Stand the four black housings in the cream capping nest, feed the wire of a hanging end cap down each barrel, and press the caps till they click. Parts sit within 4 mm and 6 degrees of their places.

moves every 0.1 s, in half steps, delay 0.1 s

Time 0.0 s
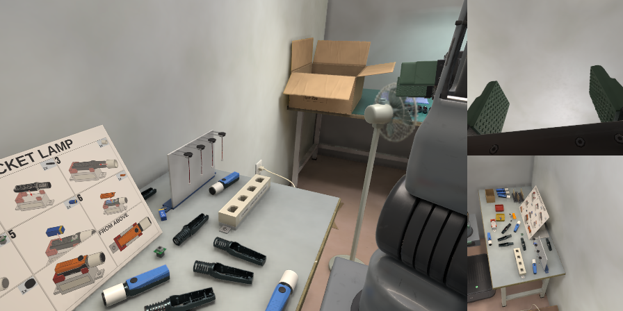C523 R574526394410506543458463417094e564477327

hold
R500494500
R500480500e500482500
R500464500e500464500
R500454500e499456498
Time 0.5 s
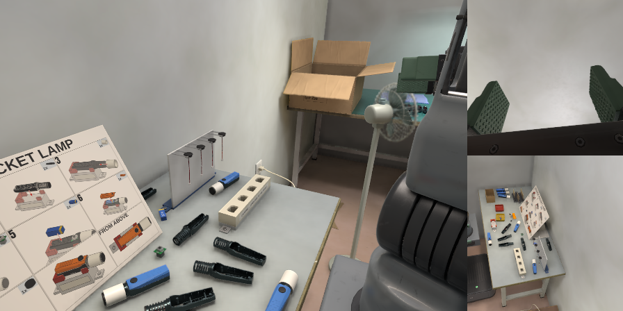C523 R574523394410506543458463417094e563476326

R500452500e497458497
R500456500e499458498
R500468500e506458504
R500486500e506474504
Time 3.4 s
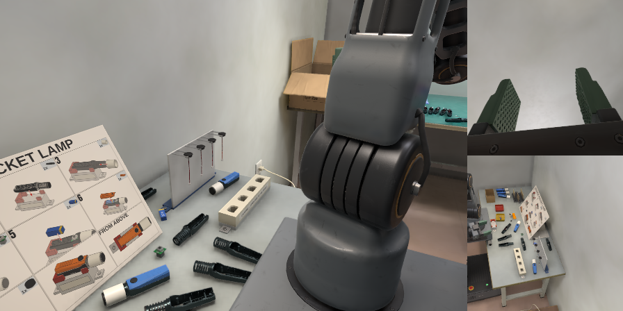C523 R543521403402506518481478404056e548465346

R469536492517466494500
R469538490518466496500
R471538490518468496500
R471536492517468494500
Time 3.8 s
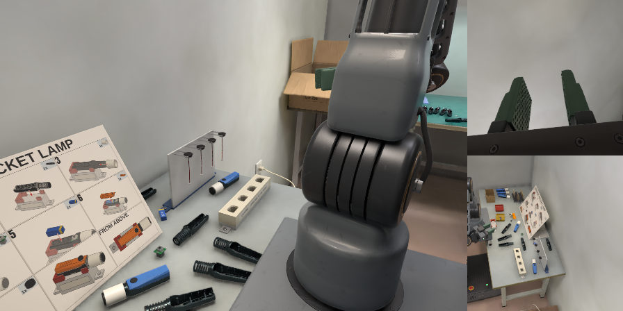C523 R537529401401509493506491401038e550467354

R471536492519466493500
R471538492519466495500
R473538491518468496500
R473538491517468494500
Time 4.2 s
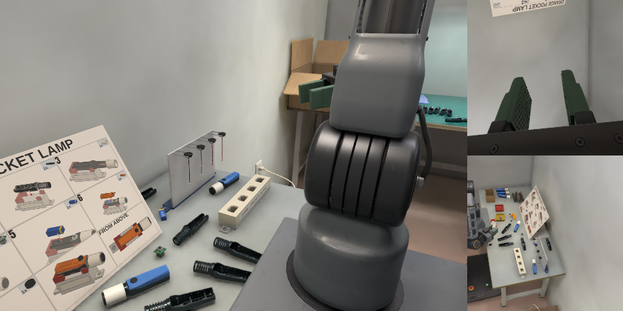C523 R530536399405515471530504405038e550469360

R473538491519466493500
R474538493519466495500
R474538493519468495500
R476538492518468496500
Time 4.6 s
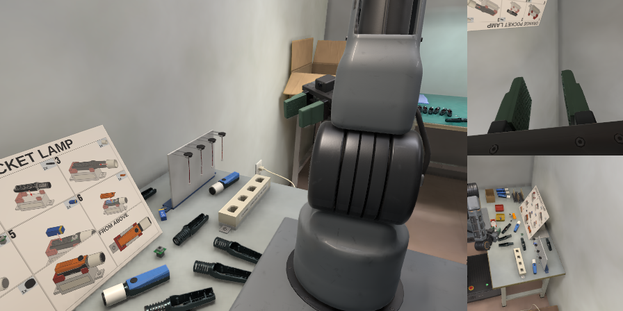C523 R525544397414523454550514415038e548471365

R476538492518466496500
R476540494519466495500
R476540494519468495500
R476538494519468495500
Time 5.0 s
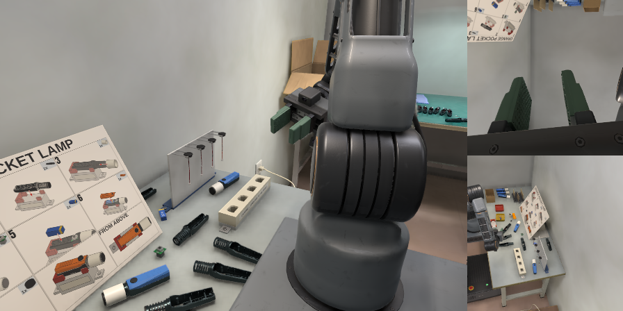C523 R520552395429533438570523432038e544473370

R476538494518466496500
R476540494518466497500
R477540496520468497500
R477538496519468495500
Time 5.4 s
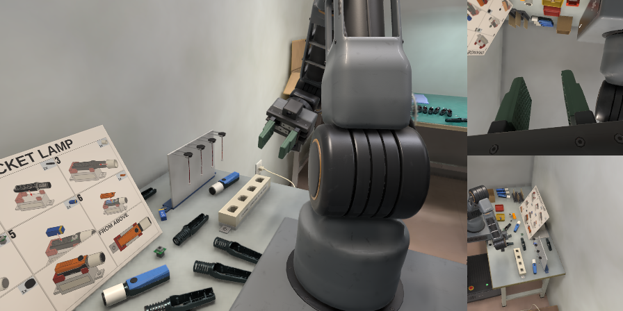C523 R515561393447544427585529455038e539474374

R477538496519466495500
R478540498518466497500
R480540497518468497500
R480540497518468497500
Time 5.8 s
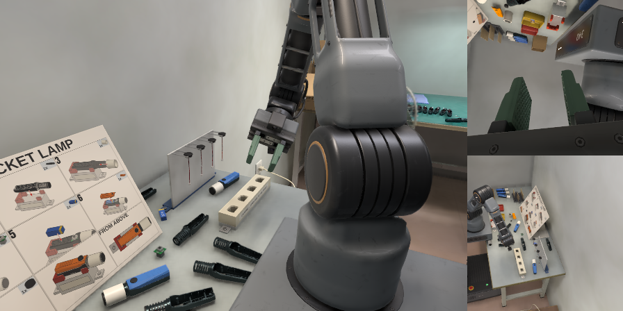C523 R510570392469557423594531485038e531476377

R478538498520466497500
R477538500520466497500
R478538500518468496500
R478538500518466496500
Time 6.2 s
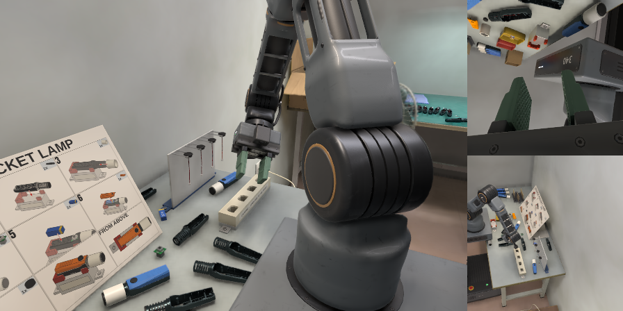C523 R506579392490568427595529513038e524478378

R477538500518466497500
R477538500518466497500
R479538501518466497500
R479538501518466497500
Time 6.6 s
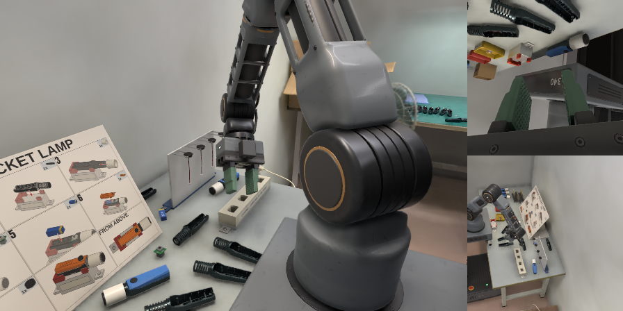C523 R501586392507576435590524538038e518479378

R477538500518468497500
R477538500518466497500
R477538502518466497500
R477538502518466497500
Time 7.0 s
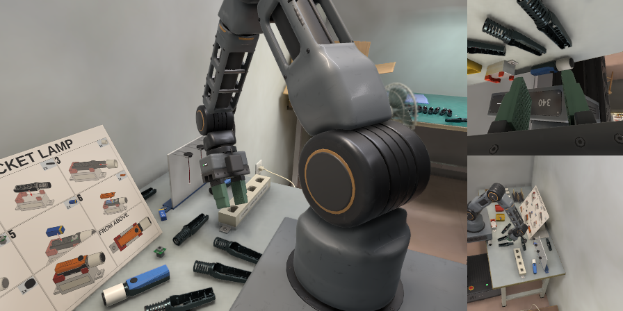C523 R496595392525584452575515564038e508482377

R475536503518466497500
R477536502516468498500
R478532504515470499500
R484524502513476500500
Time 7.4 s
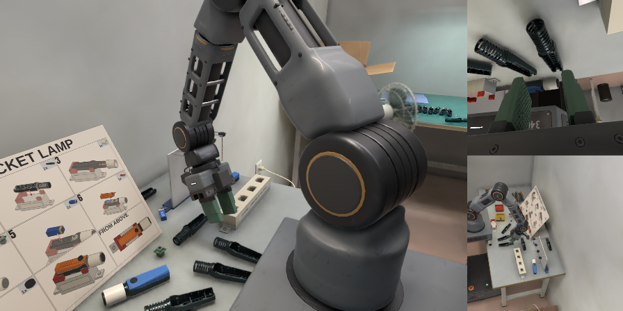C523 R492603392536588470557505582038e500486375

R487516500509484501500
hold
R498502501502498499500
hold
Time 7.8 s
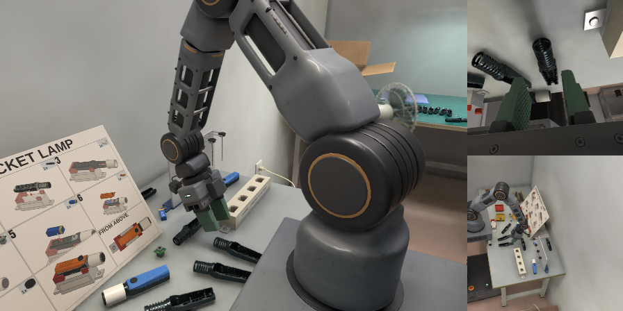C523 R490606393538590478549501587038e498486375

R500500500
R502504499
R506524498498500501500
R507546497
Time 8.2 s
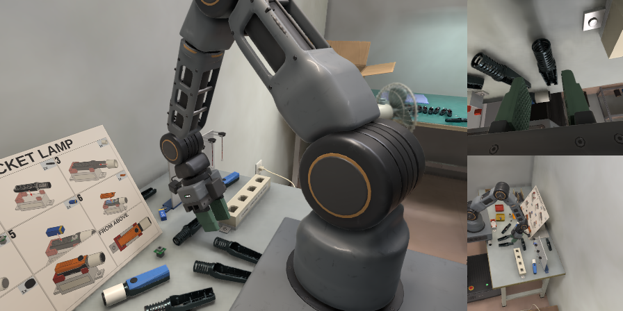C523 R490606393539590479549500587038e498486375

R506556500
R504552500500500500482
R504538499
R502522499
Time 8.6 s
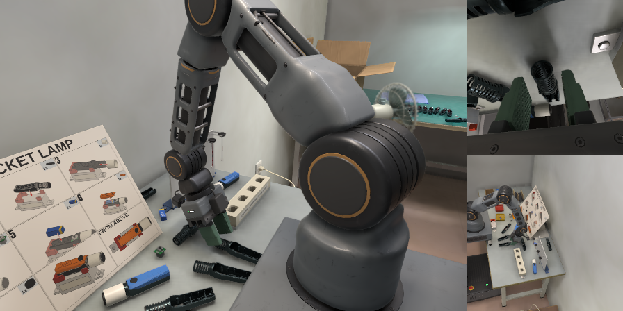C523 R491617392539589478549501587038e494494380

R500510500
hold
hold
hold
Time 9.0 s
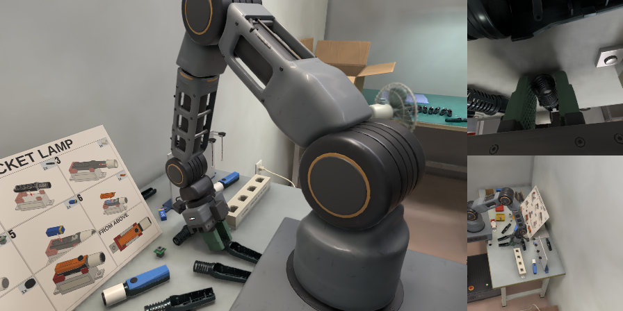C523 R491620392539589478549501587025e493496381

hold
hold
R500474500
R501448502
R501432515508498505500
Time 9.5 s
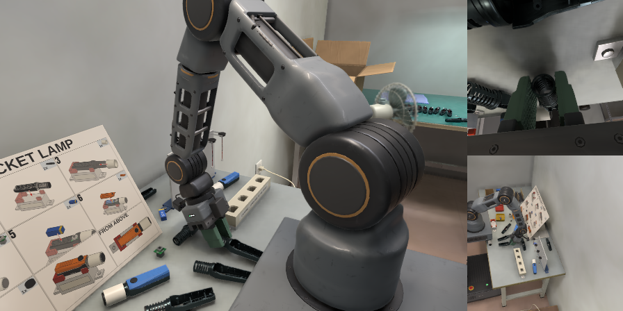C523 R491615392539590478548501587024e495492379

R505428530517498511500
R509438541523498517500
R514454542529498519500
R516464543531498520500
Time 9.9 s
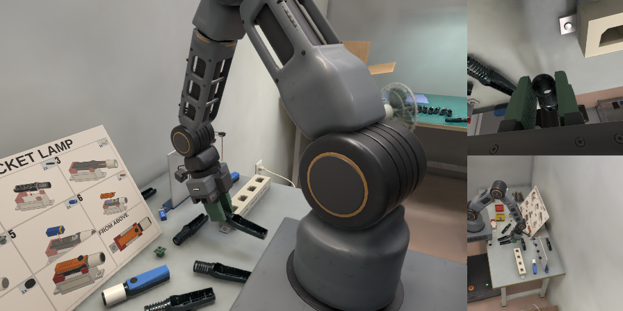C523 R493602400528596493548492588024e506480371

R516468543531498520500
R519472544530498523500
R519472544531496525500
R519472544529496526500
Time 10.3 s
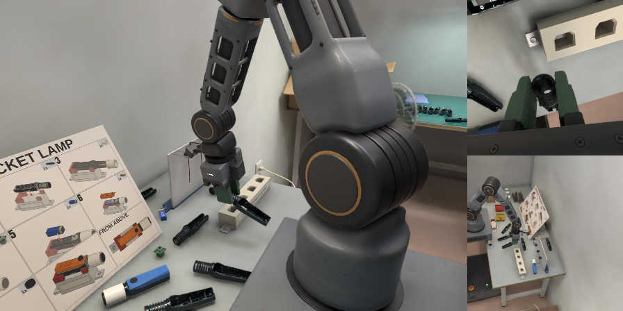C523 R496596408513598513548482586024e513475367

R519474544526498524500
R521474545525498527500
R522474547525496527500
R521478544521496526500
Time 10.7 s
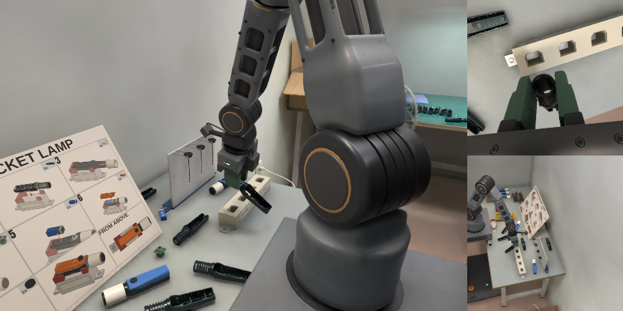C523 R500590419491594534551475582024e523470363

R517482539515496524500
R517480540513494523500
R519478546512494527500
R524478553512492532500
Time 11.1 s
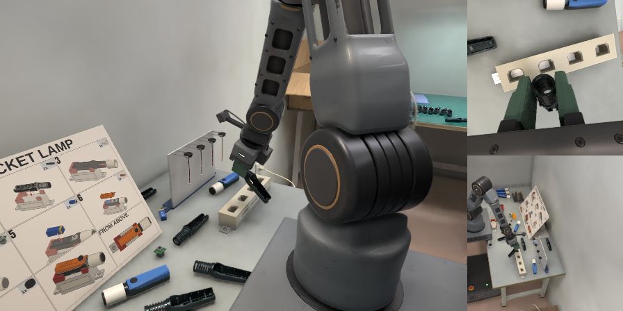C523 R504586428472586542553477582024e529470365

R526478559511492534500
R526478559510492537500
R528482558509490535500
R528486558507490536500
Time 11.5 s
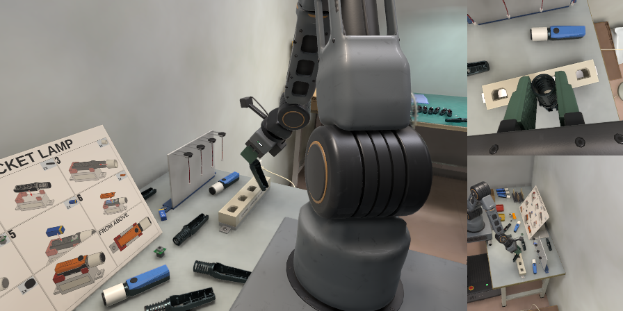C523 R508582439450574545553485583024e534472370

R529492560505490537500
R526498559505490537500
R524506553504490535500
R525510548505490530500
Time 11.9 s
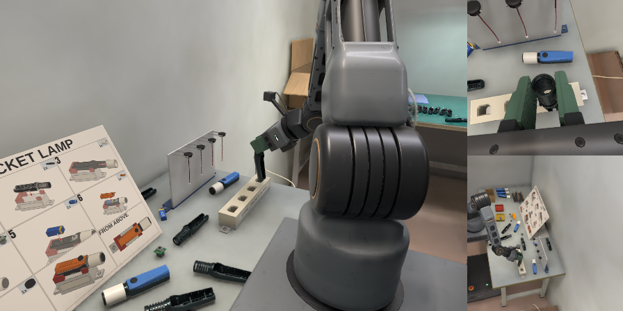C523 R514581451429556543549495587024e542480382

R520510535502494523500
R513506523501496515500
R504504509
R501502504501500502500
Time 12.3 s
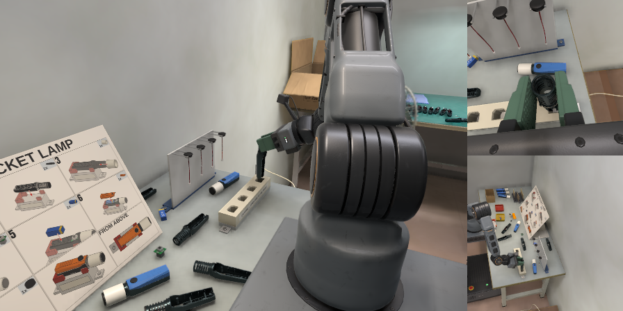C523 R517583458420544540546501589024e548490391

hold
hold
R500508500
R500518500500498500500
R500528500
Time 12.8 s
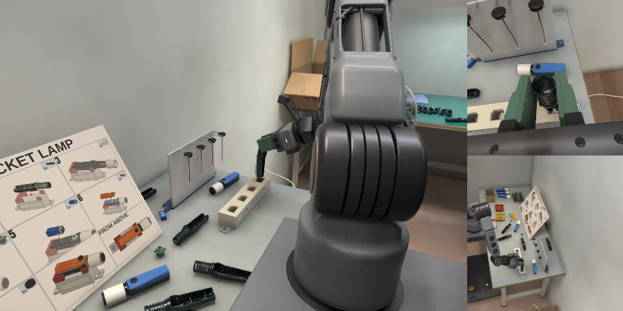C523 R517584458420544541546501589024e549491392

R500534500
R499534498
R499528498
R500518500
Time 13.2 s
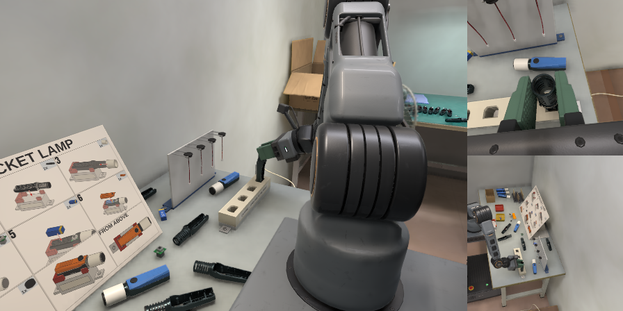C523 R517591458419544540545501589024e550496396

R500512500
hold
hold
R500500500
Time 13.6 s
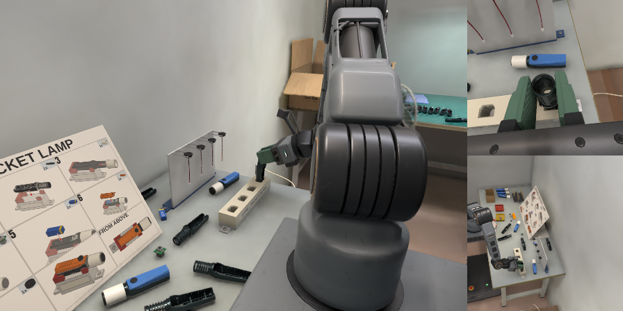C523 R517593458419544540545501589024e550497397

hold
hold
hold
R500500500500500500513
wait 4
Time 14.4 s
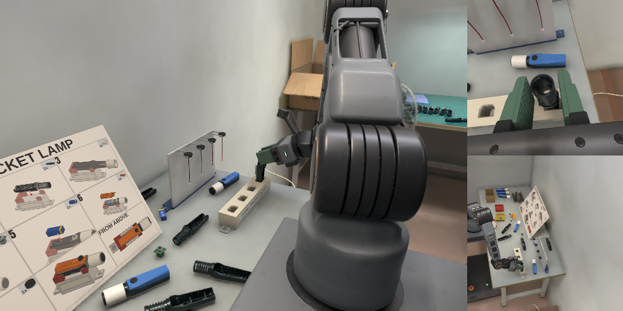C523 R517593458419543540545501589038e550497397

hold
hold
hold
hold
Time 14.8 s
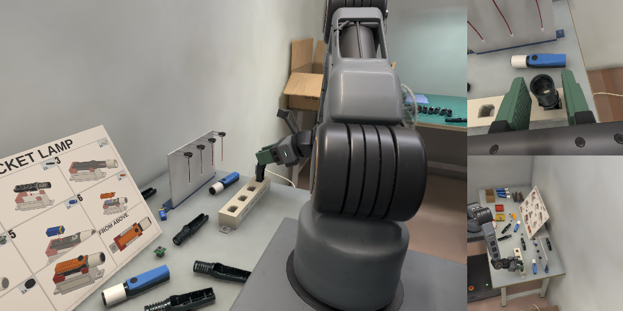C523 R517593458419544540545501589037e550497397

R518486491
R533474479501500497500
R529470459504494488500
R511476445506486476500
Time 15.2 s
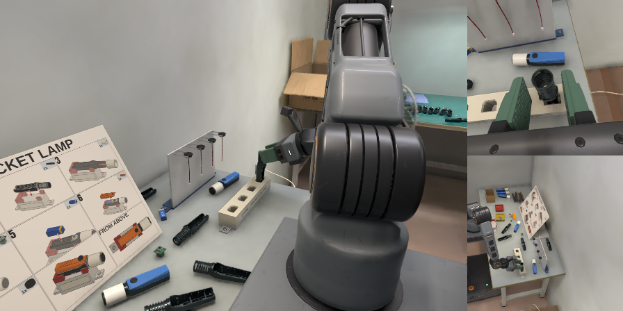C523 R521590456420544540545501589037e551494395

R490488446508480471500
R475498452510480469500
R465506458510480469500
R461508459510480469500
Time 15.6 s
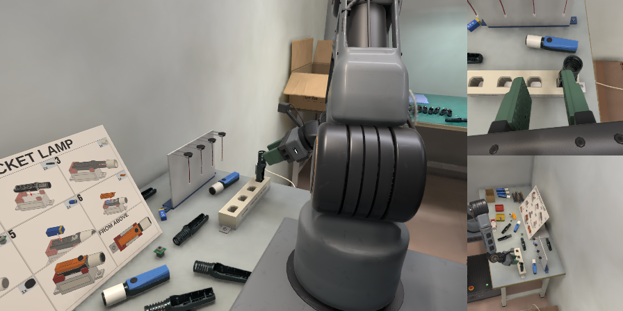C523 R519587444426558533531486594037e547483385

R460512462510480471500
R459514464510480471500
R457514465510480471500
R457514465510480471500
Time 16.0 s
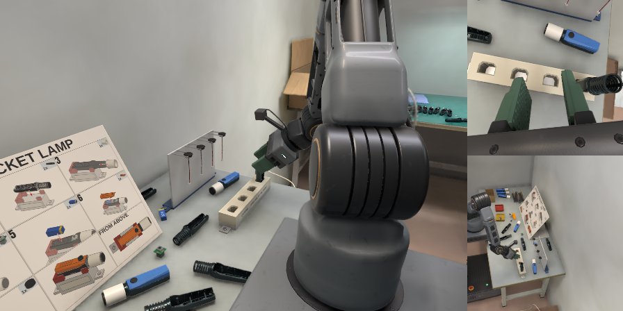C523 R512589437434570529514474596037e541480382

R457514465508480471500
R458514467508480471500
R458514469508480471500
R459514466509480473500
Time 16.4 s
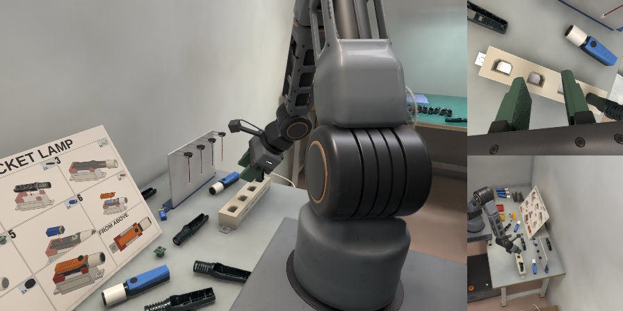C523 R503592429447581525493466594037e533477378

R460512468509480473500
R460514468508480471500
R461514470508480471500
R460514468509480473500
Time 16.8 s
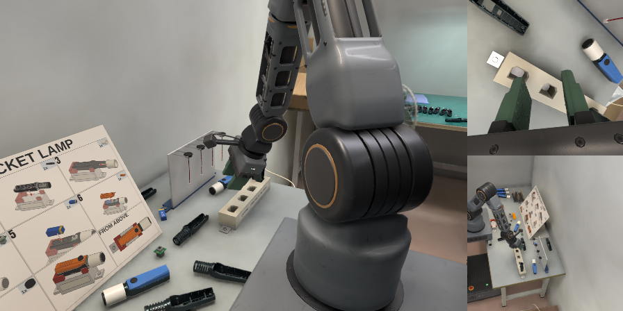C523 R494596421463590524469464588037e523475373

R460512468509480473500
R461514470509480473500
R461514470509480473500
R461514470509480473500
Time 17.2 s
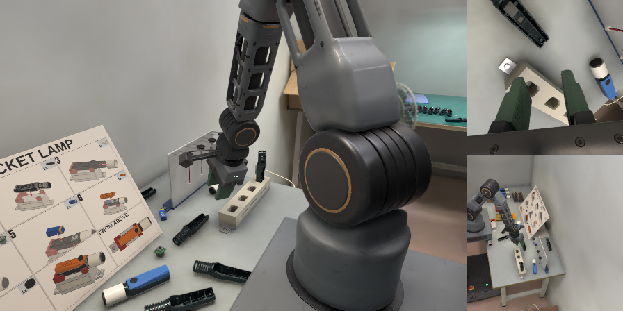C523 R486599415478594526449466579037e514475370

R461512470509480473500
R463512469509480473500
R465512468509480473500
R463514469510480475500
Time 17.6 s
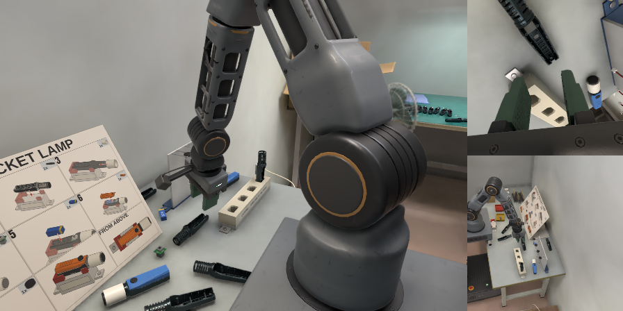C523 R478602408493595531432473568037e505477366

R463514469510480475500
R465512468510480475500
R466510472510482475500
R469510475509484478500
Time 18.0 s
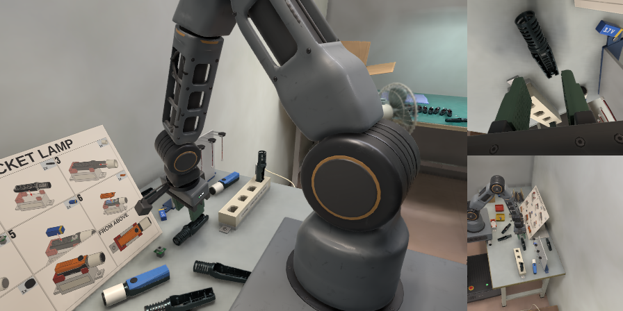C523 R471604402506592538418482555037e495481362

R478508481507488485500
R486506486503492490500
R493502494500496496500
hold
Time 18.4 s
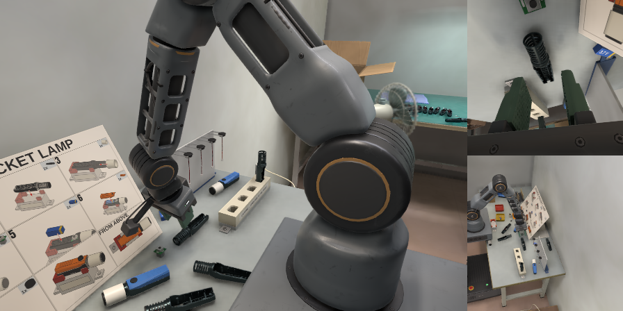C523 R467606398512590543413489548037e491483360

hold
hold
R502524499
R502548499
R500558500
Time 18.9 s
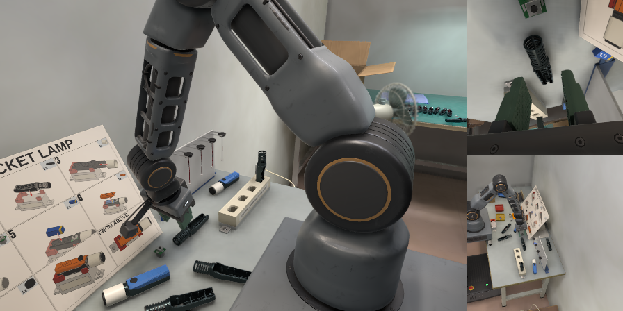C523 R467609398512590543412490547037e488487362

R500554500500498500482
R502538499
R500522500
hold
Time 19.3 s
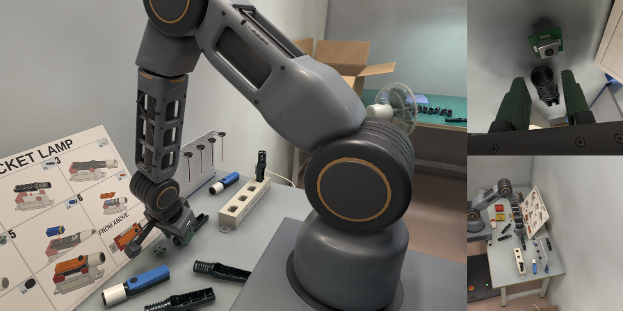C523 R467618398512590543412490546037e483492364

R500502500
R500500500
hold
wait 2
R500478500
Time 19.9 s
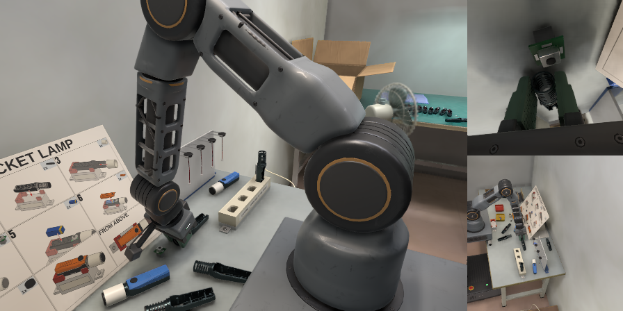C523 R467619398512590543412490546024e483493365

R500454500
R505432507498506507500
R512426515497512514500
R519436521495516521500
